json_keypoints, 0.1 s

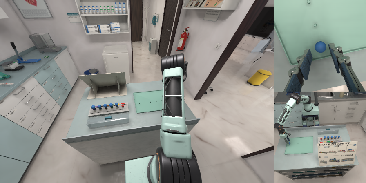R 576 -277 945, -1 0 -100, 100 0 -1, 42. Base. Camera 2 122 1572, 72 -11 -68, -16 -99 0
{"arm": {"points": [576.6, -276.7, 1064.6, 544.8, -276.7, 944.8, 606.7, -276.7, 944.4]}, "base": [0.0, 0.0, 0.000]}

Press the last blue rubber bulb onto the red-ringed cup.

{"arm": {"points": [575.5, -279.4, 1063.6, 544.2, -280.0, 943.7, 606.1, -280.1, 943.5]}}
